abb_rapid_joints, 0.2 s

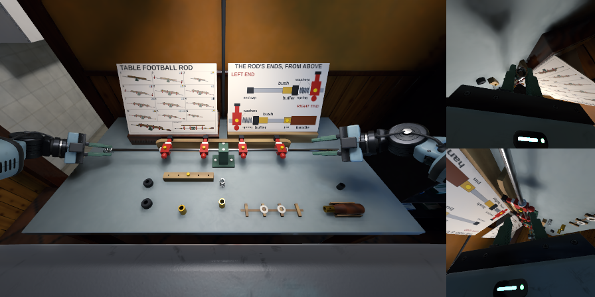R joints 91 78 -93 100 -45 40 69, 492 -341 1041, 43 70 -57, -80 1 -60, 38. L joints 96 65 -116 56 -11 61 31, 536 479 975, 42 -71 -57, 80 0 59, 21. Torso joints 503. Base. Head 0 46. Camera 113 0 1429, 69 0 -72, 0 -100 0
T_ROB_R: MoveAbsJ [90.6,78.0,-92.6,99.6,-44.8,39.6,68.7], vmax, fine, tool0;
T_ROB_R: g_MoveTo 37.8;
T_ROB_L: MoveAbsJ [96.3,64.8,-115.9,56.2,-10.6,61.2,30.7], vmax, fine, tool0;
T_ROB_L: g_MoveTo 21.0;
Set_torso [503.5];
Set_base [0.0,0.0,0.0];
Set_head [-0.1,46.2];

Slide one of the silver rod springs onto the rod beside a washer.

T_ROB_R: MoveAbsJ [90.6,78.0,-92.6,99.6,-44.7,39.6,68.7], vmax, fine, tool0;
T_ROB_L: MoveAbsJ [98.3,66.5,-116.1,66.9,-13.4,52.9,34.5], vmax, fine, tool0;
T_ROB_L: g_MoveTo 0.7;
Set_base [0.1,0.0,0.0];
